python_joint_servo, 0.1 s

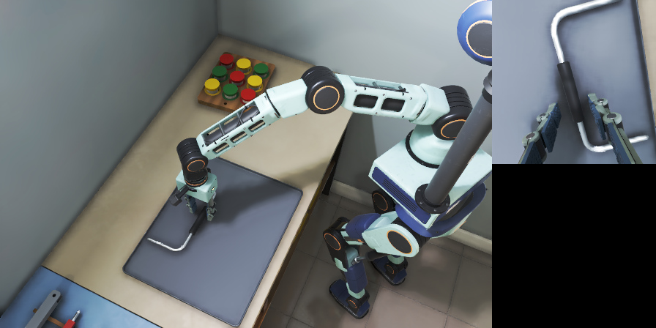R joints -52 69 22 52 -23 64 -44, 346 586 826, 0 -1 -100, 90 44 0, 46. Torso joints 359. Base. Camera -281 912 2072, 45 -35 -82, -62 -79 0
arm.servo_j([-0.915, 1.196, 0.383, 0.905, -0.402, 1.109, -0.774])
arm.gripper.move(0.046)
torso.move(0.359)
base.move(0.000, 0.000, 0.000)

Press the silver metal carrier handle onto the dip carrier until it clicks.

arm.servo_j([-0.916, 1.218, 0.378, 0.905, -0.406, 1.083, -0.773])
